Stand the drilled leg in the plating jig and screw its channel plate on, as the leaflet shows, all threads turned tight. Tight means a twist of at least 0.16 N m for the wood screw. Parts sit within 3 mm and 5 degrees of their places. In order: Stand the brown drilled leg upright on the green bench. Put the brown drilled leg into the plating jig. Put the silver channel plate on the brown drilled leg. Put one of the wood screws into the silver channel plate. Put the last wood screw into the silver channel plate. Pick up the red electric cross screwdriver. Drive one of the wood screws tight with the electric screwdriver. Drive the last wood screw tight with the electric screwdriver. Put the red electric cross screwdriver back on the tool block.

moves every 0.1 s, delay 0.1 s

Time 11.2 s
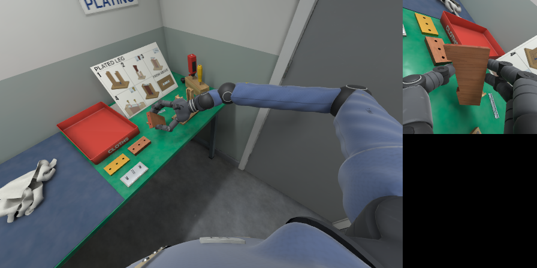C549 R447625380405532495481457588054t500462676i515539678m485539678e633588350

R494497498469506520500e502548478
R495503498473504517500
R496507497480502514500
R497507498489501508500
hold
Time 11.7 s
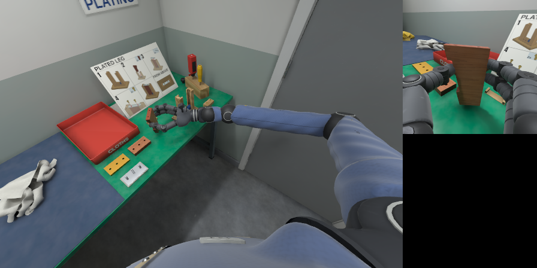C549 R445625380400503495495496600054t500462676i515539678m485539678e632605343

hold
R499499499500500501500
hold
hold
R499503498501500499500
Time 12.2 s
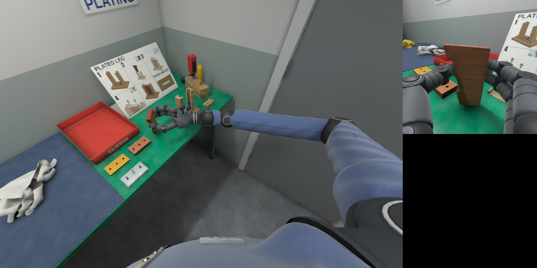C549 R444626380400500495495500600054t500462676i515539678m485539678e632608342

R499507498501500498500
R499508499
R499506499
hold
hold
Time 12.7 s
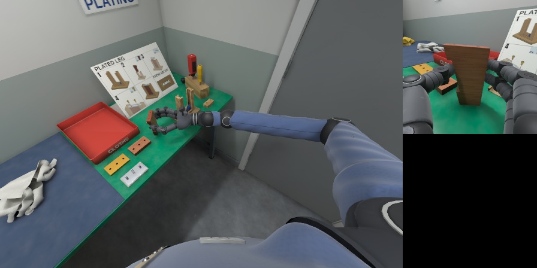C549 R444629379400501495495499600054t500462676i515539678m485539678e631609342

hold
Rt500511498i500491499m500491499
Rt500501500i500499500m500500501
Rt500499500i500501500m500502500
Rt500497500i500503500m500503500
Rt500496500i500504500m500503500
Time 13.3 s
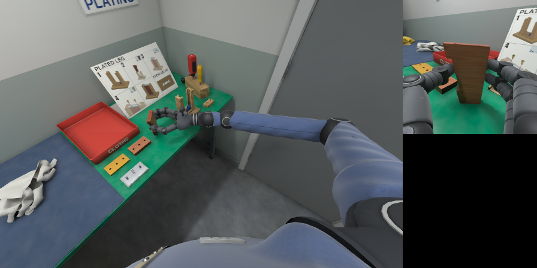C549 R444629379400501495495499600059t500460676i515541678m485541678e631609342

Rt500494500i500505500m500505500
R500499499m500504500
Ri500502500
hold
hold
R505498499
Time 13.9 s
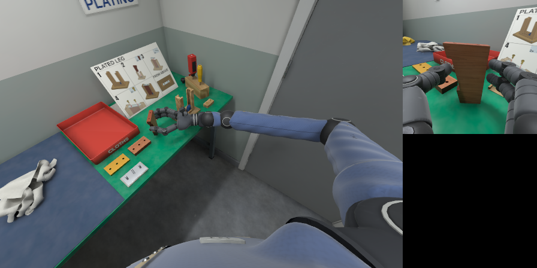C549 R444629379400501495495499600069t500454676i515545678m485545678e631609342

R515497499t500499500
R523494500503500498500
R523488500508500494500e522472498
R516481500513499488500e515465506
R504476499518497483500e506460515
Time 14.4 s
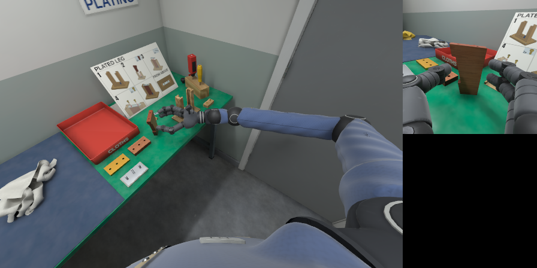C549 R454626380401510496494489599070t500453676i515545678m485545678e640599340

R497474499520495481500e498455522
R495473499520494480500e490449527
R496473498520493480500e487447527
R496473498519492480500e481446528
R495474498518491480500e474445529
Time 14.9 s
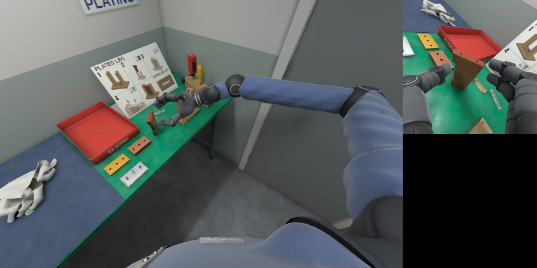C549 R453615379409541495478462590070t500453676i515545678m485545678e637580350

R494474498518489480500e471442528
R494473498518487479500
R494473498517486478500
R493472498516485478500
R493473497515483477500
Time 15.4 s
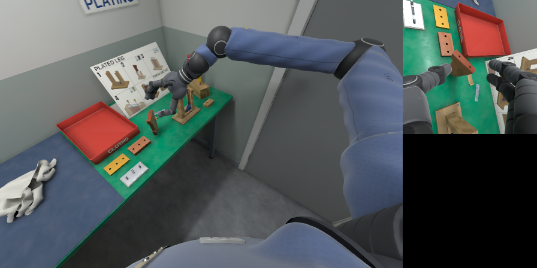C549 R452601379433574496441450563070t500453676i515545678m485545678e616543367

R490475496515481476500
R485480495514480475500e427429514
R481492494511480476500e421438510
R479502494509480476500
R481513495507479477500
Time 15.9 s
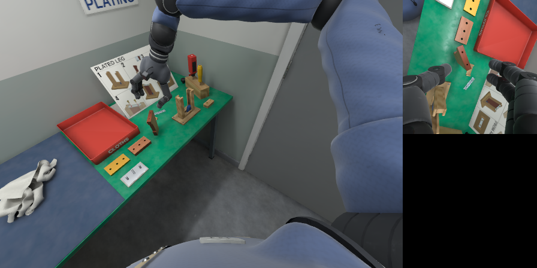C549 R447595378465594498410467530070t500453676i515545678m485545678e588516373

R484518495506478477500
R488523496505481480500e428473494
R491526496503486485500e441474490
R495519497502492491500e463483492
R498508498501497496500
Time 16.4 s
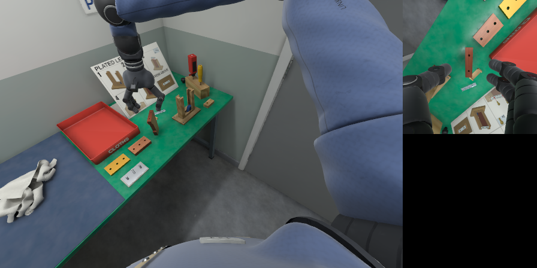C549 R443606377499600499400498497070t500453676i515545678m485545678e552499371

hold
hold
hold
hold
R498499498
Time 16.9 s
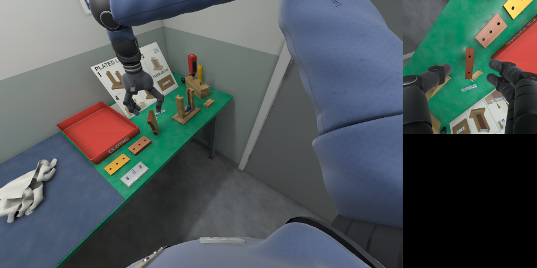C549 R442607377500600500400500495070t500453676i515545678m485545678e547497370

R498500498
hold
R499499498
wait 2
R500506500500499500500t500506500i500494500m500494500e498495498
R501513500500498500500t500512500i500488500m500488500e496491496
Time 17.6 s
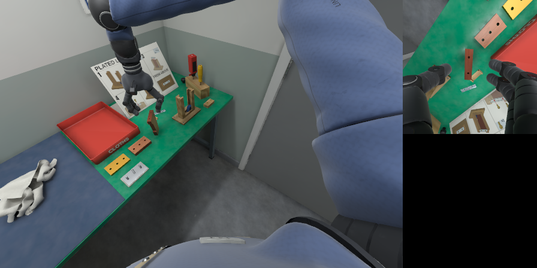C549 R442608376500600500400500495070t500453676i515545678m485545678e547496370

R501515500t500512500i500488500m500488500e497498499
R501514500500499500500t500512500i500488500m500488500e499506502
R501513500t500503500i500498500m500498500
R501511499t500505499i500496499m500495499
R499508499t500502500i500497500m500496500
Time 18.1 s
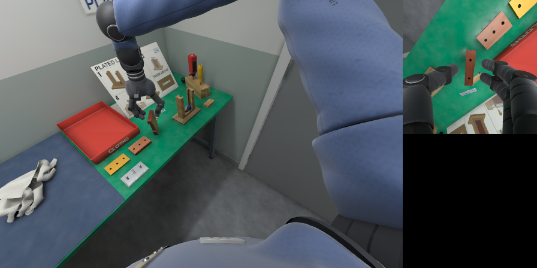C549 R443615377500600499400500493041t500468676i515531678m485531678e546496370

R499506499t500504500i500496500m500495500
R499503499t500503501i500496501m500496501
Rt500503500i500498500m500497500
Rt500510497i500492498m500491498
Rt500503499i500497499m500497499
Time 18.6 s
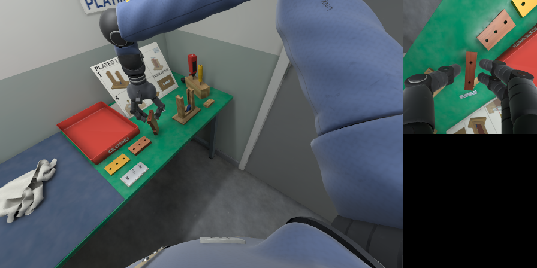C549 R443618377500600500400500493032t500472676i515527678m485526678e546498371

Rt500499501i500500501m500501500
hold
Ri500502501
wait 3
R500499499
hold
R500499499
hold
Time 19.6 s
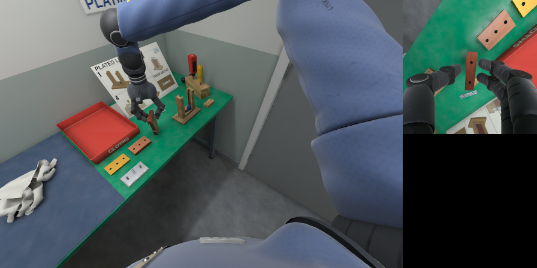C549 R443618377500600500400500493029t500473677i515526678m485525678e546498371

hold
Rt500505500i500494500m500496500
hold
Rt500505500i500494500m500496500
Rt500505500i500494500m500496500
Rt500505500i500494500m500496500
Rt500505500i500494500m500496500
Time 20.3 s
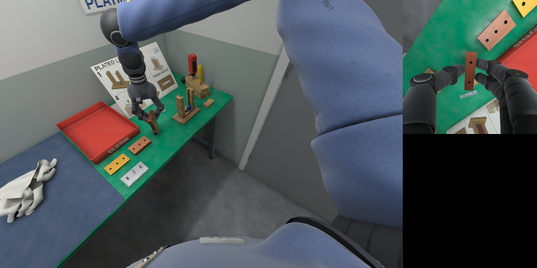C549 R443618377500600500400500493018t500479677i515519678m485521678e546498371

Rt500501500i500498499m500500501
Rt500508497i500493497m500495498
Rt500516493i500487494m500489495
Rt500519491i500484493m500485494
R500490499501498500500i500485494m500487495
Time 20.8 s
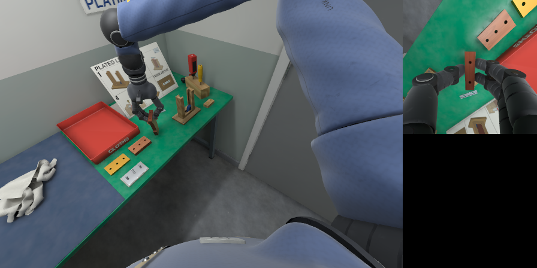C549 R443618377500600500400500493013t500482676i515517678m485518678e546498371

R501474500501494500500t500519492i500484494m500486495
R504461504500484500500t500520491i500483493m500485494
R509455509500470499500e508466486
R512453512500460499500e508461482
R513453513500457499500e508462481
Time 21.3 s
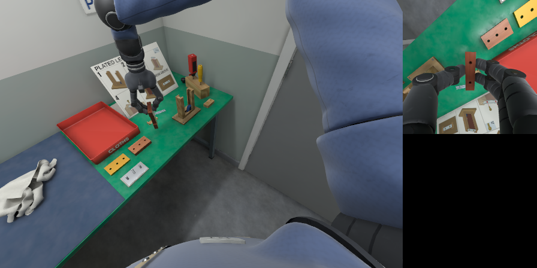C549 R446602380500600500407500462012t500483676i515517678m485518678e550484364

R513453514499456499500e508464480
R513455514499457499500e505465479
R514457515500456499500e504466478
R517466518500457499500e505472481
R521474522500458499500e505478484
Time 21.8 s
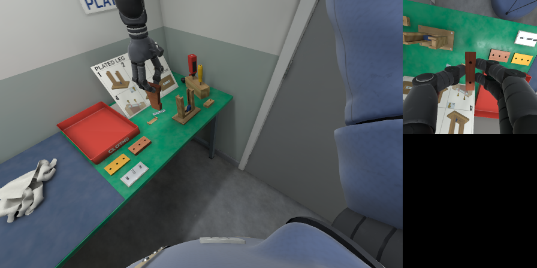C549 R454580388501600499463500407012t500483676i515517678m485518678e555465353

R525484527499458499500e505482486
R528491530499458499500e503481485
R531496532500458499500e502484487
R532497533500458499500e502488490
R532499532500459499500
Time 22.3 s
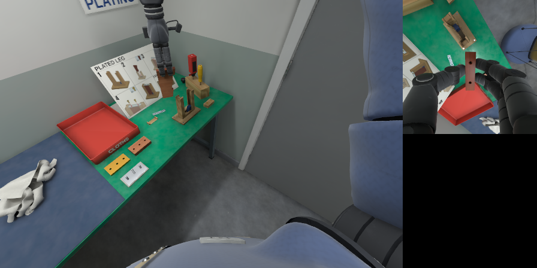C549 R468574404503600498537498407012t500483676i515516678m485518678e557456346

R529503530499461500500e507506506
R524506526499466500500e513519516
R515505516500480500500e510518514
R505502505501493499500e503509507
Re498502502
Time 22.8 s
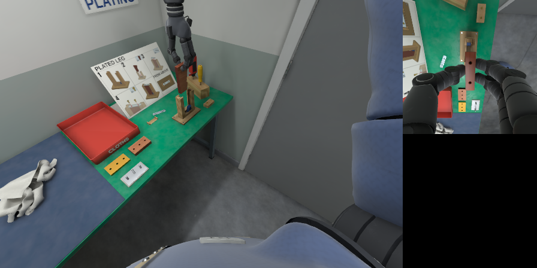C549 R481577417503600498580496440012t500483676i515516678m485518678e562459348

hold
hold
R500501498500502500500
R500503498500504500500
R499505497500504500500
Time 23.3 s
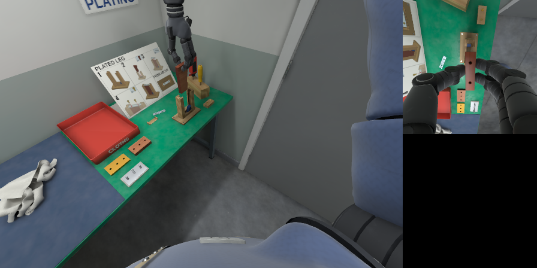C549 R481577416504600499580496440012t500483676i515516678m485518678e562460349

R499505497500503500500
R499506497
R499506498
R499506498
R499505499e505512508
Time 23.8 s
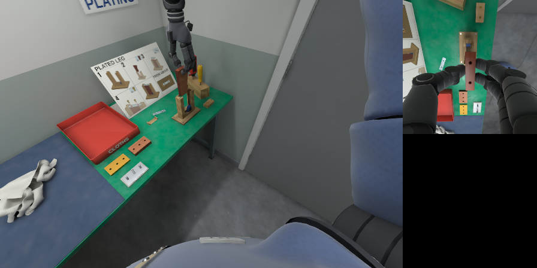C549 R480581416504600498577496436012t500483676i515517678m485518678e563462351

hold
R500500499
R499499498500500500500
hold
R499500498
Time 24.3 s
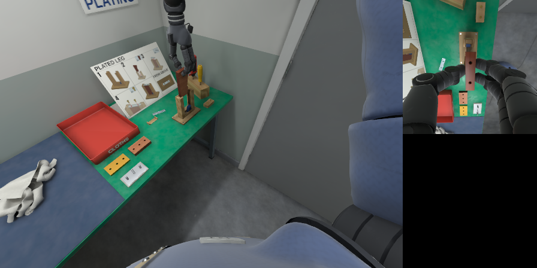C549 R480582416503600498577497436012t500483676i515517678m485518678e564464352

R499511499
R499523499
R499530499
R499530499
R499529498501500500500
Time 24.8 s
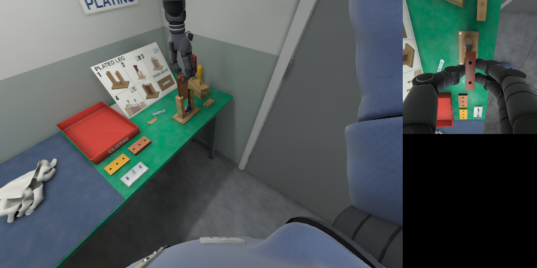C549 R480593416503600498577496436012t500483676i515517678m485518678e564471357

R499528498
R499526498
R499525498e501522513
R499522498e504527515
R499519498
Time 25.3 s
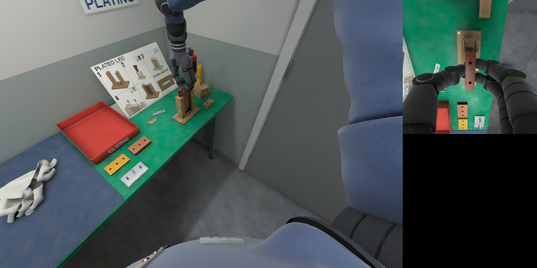C549 R480608415504600499577496436012t500483676i515517678m485518678e565481363

R499515498
R499511498
R498507498
R499505499
R499503499
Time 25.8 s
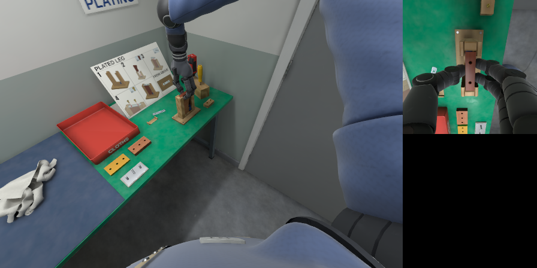C549 R480615415503600499577497436012t500483676i515517678m485518677e566486365

hold
Rm500484494
hold
Rt500516493i500487495m500487495
Rt500507499i500495500m500496500
Rt500478508i500517505m500519506
Rt500448508i500551506m500555506
Rt500432500i500562501m500559503
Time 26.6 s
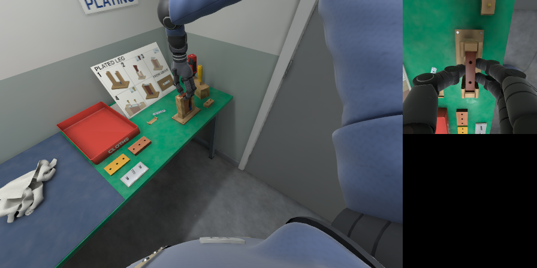C549 R480616415503600499577497436031t500473681i515525682m485527682e566486365

Rt500453495i500544498m500542497
Rt500476493i500528494m500527493
Rt500489496i500517495
Rm500510496
Rt500497498i500504498m500502498
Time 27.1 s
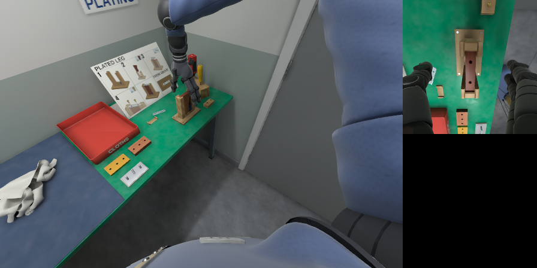C549 R480616415503600499577497436152t500411678i515587680m485588679e566486365

R499492498t500508499i500492499m500492499
R499483498t500510499i500489499m500489500
R495475498t500511499i500490499m500489499
R489471499500502500500t500509500i500490500m500489500
R480469500500504500500t500507500i500488500m500489500
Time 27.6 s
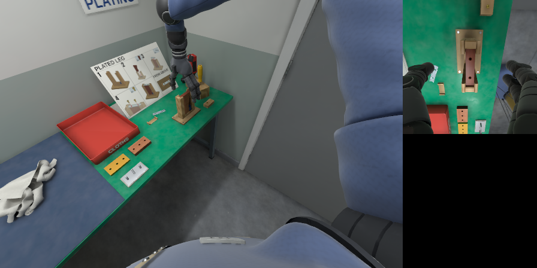C549 R479609415503600499577497436133t500422677i515577678m485576678e565482363

R474470501500504500500t500505500i500488500m500488500
R468474502501505500500t500505500i500489500m500488500
R464480501501505500500t500507500i500488500m500488500
R462489502500505500500t500508500i500488500m500488500e465502500
R461497502500506501500t500509500i500488500m500488500e463507502
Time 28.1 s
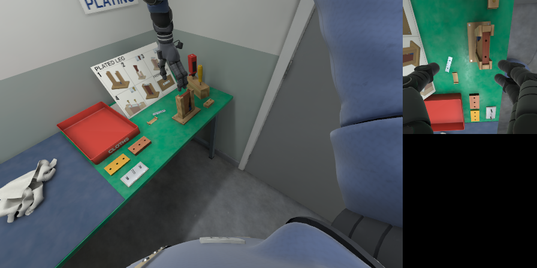C549 R464596416503600499571498429105t500432677i515559678m485558678e551478362

R464509502501506501500t500509500i500488498m500488497
R470522501501506501500t500509500i500488493m500488492
R478532500501505501500t500509500i500488488m500487486
R485536500501505501500t500509499i500488484m500488485
R488538499500505501500t500509498i500489489m500489490
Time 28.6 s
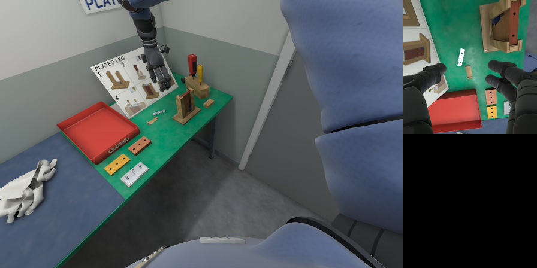C549 R449604418502600499564498423074t500444677i515541671m485540670e540486364

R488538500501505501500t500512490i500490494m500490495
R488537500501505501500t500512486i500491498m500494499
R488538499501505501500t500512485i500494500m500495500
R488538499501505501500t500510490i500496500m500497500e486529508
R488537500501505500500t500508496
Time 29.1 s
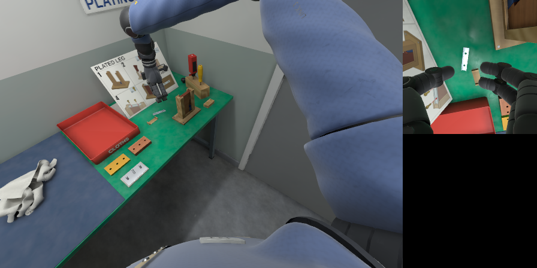C549 R442627418500600499555499417039t500464661i515525660m485526660e533503371

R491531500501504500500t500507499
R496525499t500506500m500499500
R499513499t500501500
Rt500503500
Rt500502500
